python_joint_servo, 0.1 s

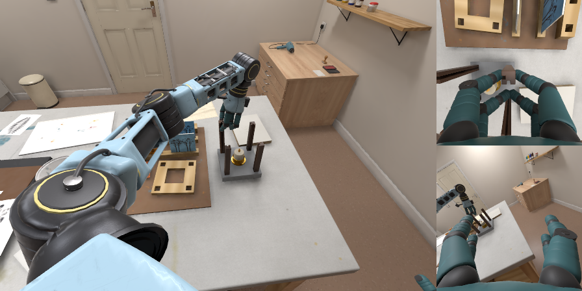R joints -28 25 16 141 79 -46 73, 425 -168 246, 72 68 -16, 57 -70 -43, 112, tips 19 -66 131, 19 66 131, -19 66 131, -19 -66 131. L joints 70 44 -57 54 61 -108 -125, 538 438 156, -20 12 -97, 62 79 -3, 11, tips 19 13 130, 19 -15 131, -19 -4 128, -19 6 128. Torso joints 789. Base. Head 45 45. Camera 111 58 622, 50 50 -70, 70 -71 0
right.servo_j([-0.482, 0.428, 0.279, 2.470, 1.387, -0.809, 1.273])
right.gripper.move(0.112)
right.move_thumb(0.019, -0.066, 0.131)
right.move_index(0.019, 0.066, 0.131)
right.move_middle(-0.019, 0.066, 0.131)
right.move_ring(-0.019, -0.066, 0.131)
left.servo_j([1.224, 0.773, -0.997, 0.946, 1.073, -1.887, -2.181])
left.gripper.move(0.011)
left.move_thumb(0.019, 0.013, 0.130)
left.move_index(0.019, -0.015, 0.131)
left.move_middle(-0.019, -0.004, 0.128)
left.move_ring(-0.019, 0.006, 0.128)
torso.move(0.789)
base.move(0.000, 0.000, 0.000)
head.move(0.780, 0.779)

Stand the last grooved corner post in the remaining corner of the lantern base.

right.servo_j([-0.483, 0.428, 0.279, 2.470, 1.387, -0.809, 1.273])
left.servo_j([1.213, 0.766, -1.005, 0.963, 1.061, -1.881, -2.157])
left.gripper.move(0.000)
left.move_thumb(0.019, -0.010, 0.119)
left.move_index(0.019, 0.020, 0.110)
left.move_middle(-0.019, 0.021, 0.111)
left.move_ring(-0.019, -0.018, 0.112)
head.move(0.779, 0.779)
